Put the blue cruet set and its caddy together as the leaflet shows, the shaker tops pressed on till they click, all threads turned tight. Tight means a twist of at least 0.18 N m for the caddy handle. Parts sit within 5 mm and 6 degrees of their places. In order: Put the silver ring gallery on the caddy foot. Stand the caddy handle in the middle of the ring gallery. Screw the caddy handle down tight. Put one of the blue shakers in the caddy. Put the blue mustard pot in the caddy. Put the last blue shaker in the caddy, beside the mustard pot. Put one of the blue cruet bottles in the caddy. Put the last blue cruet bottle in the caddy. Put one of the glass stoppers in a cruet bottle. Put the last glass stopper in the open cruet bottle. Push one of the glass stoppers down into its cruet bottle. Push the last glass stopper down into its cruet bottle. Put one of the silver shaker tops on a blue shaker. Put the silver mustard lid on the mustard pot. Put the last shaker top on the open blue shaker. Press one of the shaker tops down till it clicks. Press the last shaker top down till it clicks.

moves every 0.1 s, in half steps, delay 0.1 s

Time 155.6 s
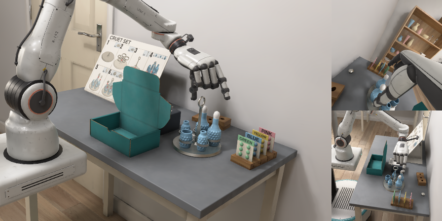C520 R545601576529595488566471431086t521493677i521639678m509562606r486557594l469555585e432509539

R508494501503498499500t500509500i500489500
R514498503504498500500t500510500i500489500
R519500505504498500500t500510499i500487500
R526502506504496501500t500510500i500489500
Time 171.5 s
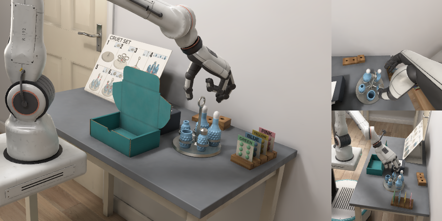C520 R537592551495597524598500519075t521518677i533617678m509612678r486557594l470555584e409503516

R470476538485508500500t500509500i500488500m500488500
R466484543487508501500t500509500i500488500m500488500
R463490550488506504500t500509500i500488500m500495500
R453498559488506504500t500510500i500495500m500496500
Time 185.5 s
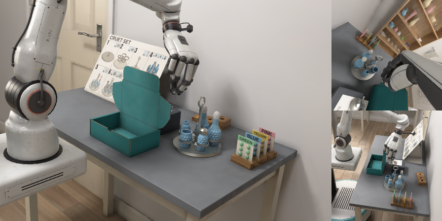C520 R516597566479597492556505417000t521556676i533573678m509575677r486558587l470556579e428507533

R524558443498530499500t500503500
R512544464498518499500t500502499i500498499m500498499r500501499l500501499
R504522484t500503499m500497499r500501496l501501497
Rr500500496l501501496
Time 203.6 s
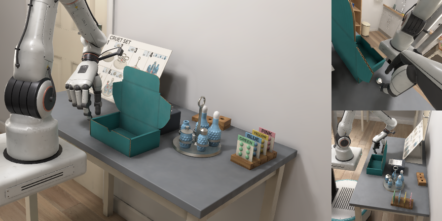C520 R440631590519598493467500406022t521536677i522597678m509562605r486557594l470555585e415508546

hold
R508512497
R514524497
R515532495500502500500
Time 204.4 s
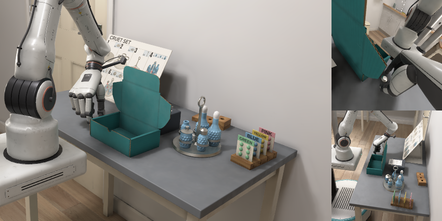C520 R443639589520598493466500406022t521536677i522597678m509562605r486557594l470555585e417510551

hold
hold
Rt500505500i500496500
hold
Rt500506500i500496500
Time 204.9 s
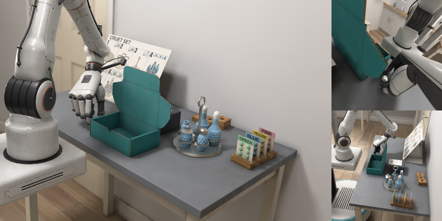C520 R443640590520598493466500406021t521536677i522596678m509562605r486557594l470555585e417510551

Rt500506500i500496500
Rt500506500i500496500
Rt500506499i500495500
Rt499506499i500495500
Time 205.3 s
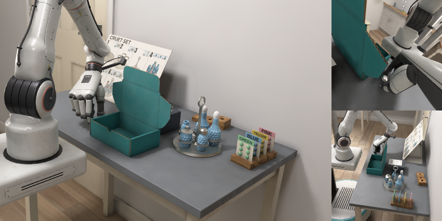C520 R443640590520598494466501406013t522542677i522591678m509562605r486557594l470555585e417510551

Rt500502499i500499499
Rt500506498i500495498m500500499r500500498l500500499
Rt500511497i501491497m500500496r500500496l500500496
Rt501514497i502488497m500499495r500500496l501500496
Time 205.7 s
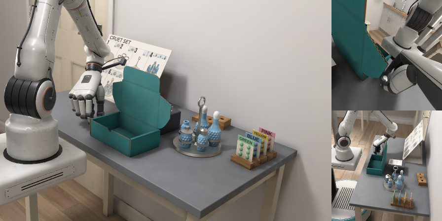C520 R443640590520598493466500406010t522544677i522589678m509562605r486557594l470555585e417510552

Rm500500495r500500496l501501496
Rm500500495r500500496l501501496
Ri501489497m500500496r500500496
Rm500500496r500501496l500501497
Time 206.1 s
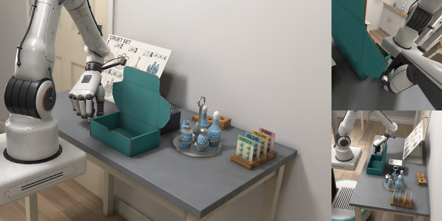C520 R443640590520598493466500406009t522545677i522588678m509562599r486557588l470556579e417510552

Rm500500496r500501496l500501497
Rm500500496r500501496l500501497
Rm500500496r499501496l500501497
hold
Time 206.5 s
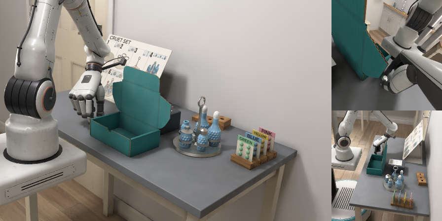C520 R443640590520598493466500406009t522545677i522589678m510562593r486558583l470558575e417510552

Rm500501497r499502498l500501498
hold
R501490496m500502498r500502499
R500470496
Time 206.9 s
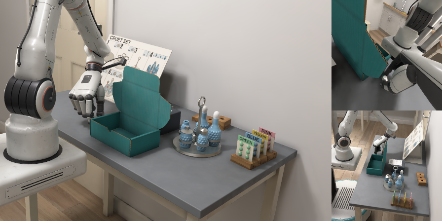C520 R443640590520598493466500406009t522545677i522589678m510563590r485559580l469559573e417510552

R501444496t500508498i501492498r500502499
R501420496t501506498i501493498
R505398493t501508498i501492498
R510380487t501510497i501491497
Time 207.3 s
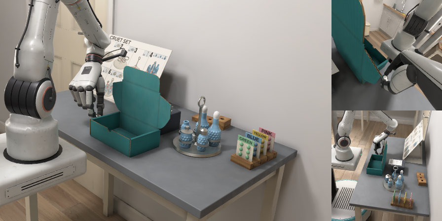C520 R444629589519598494466501406010t521545677i522589678m510564589r486561579l469559572e415508545

R517370479t501511497i502490497
R525372469t501512497i502489497
R539380461
R553388452
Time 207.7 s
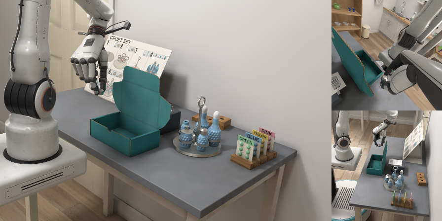C520 R447602585519598495467501406010t522545676i522589678m510564588r486561579l469559572e412504529

R570400448496504499500
R587412448497506497500
R605426457495506496500
R619440471495508496500
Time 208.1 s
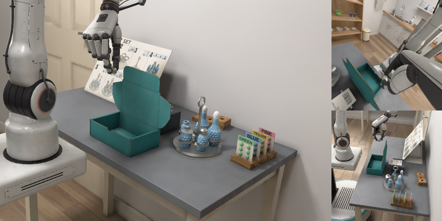C520 R461580575518598495465502406010t521545676i522589678m510564588r486561579l469559572e410503520

R629458484496510499500
R634478488497510497500
R632504487497510497500
R630532486497510497500
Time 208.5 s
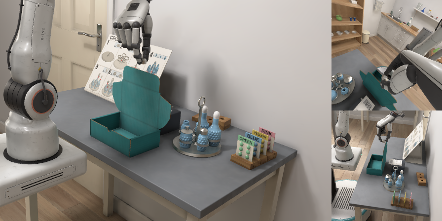C520 R484570570517598493460500408010t521545676i522589678m510564588r486561579l469559572e418504529

R612564492498512495500
R589592503500514496500
R566612513500514496500
R548620519500512496500
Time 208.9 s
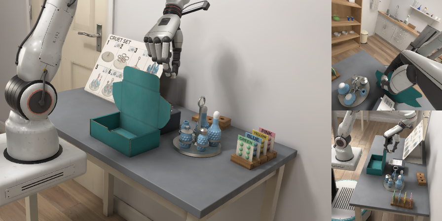C520 R512583569516598489450499413010t521545676i522589678m510564588r486561579l469559572e435511540

R534618518501508496500
R519604512503504497500
R508580507503502497500
R501556503
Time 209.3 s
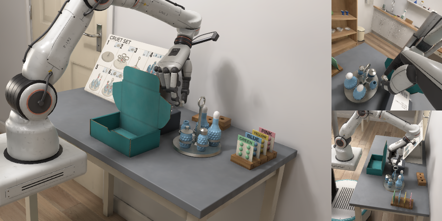C520 R520608572516598487444498417010t521545676i522589678m510564588r486561579l469559572e447518548

R500534500
hold
R498500499
Rt502508498i501492498
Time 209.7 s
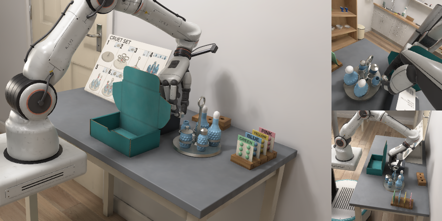C520 R520617573517598488443499418010t521545676i522589678m510564588r486561579l469559572e448520550

Rt502504499i500495499m500500501
Rm500499502r500499501l501500501
Rm499499503r500499502l501499502
Rt500505499
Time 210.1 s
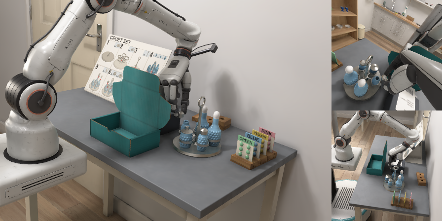C520 R520617573517598488443500418010t523545677i522590678m510564589r486561580l469559572e448520550

hold
hold
R511502494
R524504488
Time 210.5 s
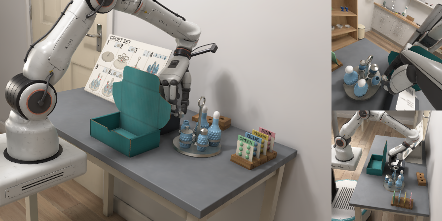C520 R520617573517598488443500418010t523545677i522590678m509563591r486560581l469558574e448520550

R529506486
R527504487
R514504492
R501502496
